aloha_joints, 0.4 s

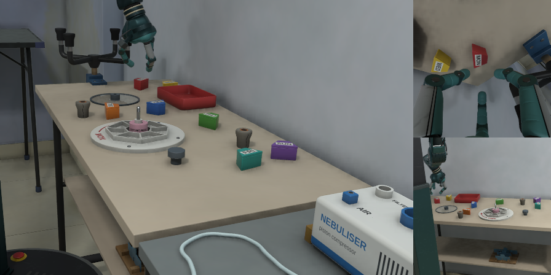R joints -74 18 67 -26 -81 -53, 237 440 84, -2 45 -89, -72 61 33, 54, tips 0 -35 153, 30 17 152, -30 17 153. Torso joints 812. Base. Camera 666 -1003 338, -14 94 -31, 98 16 5
[-1.285, 0.312, 1.166, -0.462, -1.409, -0.924, 0.36, 0.000, -0.035, 0.153, 0.030, 0.017, 0.152, -0.030, 0.017, 0.153, 0.812, 0.000, 0.000, 0.000]

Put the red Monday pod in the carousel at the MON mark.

[-1.280, 0.313, 1.138, -0.461, -1.372, -0.921, 0.36, 0.000, -0.035, 0.153, 0.030, 0.018, 0.152, -0.031, 0.017, 0.153, 0.812, 0.000, 0.000, 0.000]
